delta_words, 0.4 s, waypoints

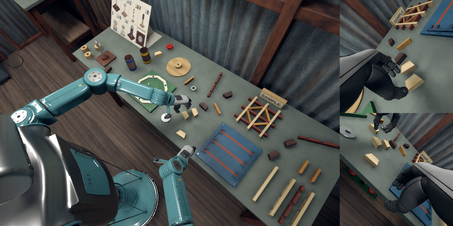R -24 878 209, 0 100 0, 61 0 79, 40, tips 15 19 124, 21 75 125, 4 75 125. L -31 879 473, 0 100 0, -88 0 -47, 39, tips 15 -20 124, 21 -74 125, 4 -75 125. Base. Camera 967, -10 88 46, 99 12 0

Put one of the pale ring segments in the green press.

R up 1 open 1t500499500i500501500m500500500 L right 11 down 14 near 4 tipaway 0 open 3t500502500i500499500m500499500
